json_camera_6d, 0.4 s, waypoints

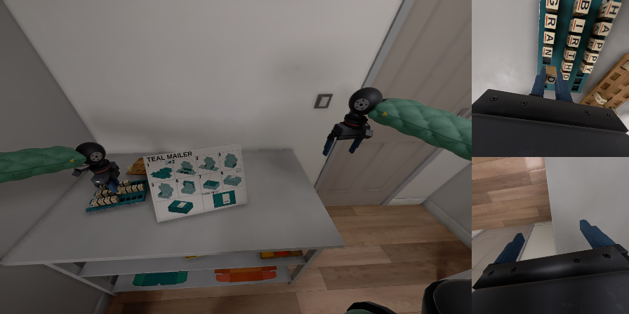R 430 -24 656, 0 78 63, -99 9 -12, 110. L -561 147 739, 0 78 63, -14 -63 77, 19. Base. Camera 1477, 0 -78 -63
{"right": {"position": [0.430, -0.024, 0.656], "rotation": [0.147, 0.622, -0.769, -0.989, 0.092, -0.116], "gripper": 0.110}, "left": {"position": [-0.561, 0.147, 0.739], "rotation": [-0.990, 0.084, -0.110, -0.138, -0.626, 0.768], "gripper": 0.019}, "base": [0.000, 0.000, 0.000]}

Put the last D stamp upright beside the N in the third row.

{"right": {"position": [0.430, -0.024, 0.657], "rotation": [0.147, 0.621, -0.770, -0.989, 0.091, -0.116], "gripper": 0.110}, "left": {"position": [-0.562, 0.177, 0.751], "rotation": [-0.971, 0.149, -0.189, -0.241, -0.609, 0.756], "gripper": 0.009}, "base": [0.000, 0.000, 0.000]}
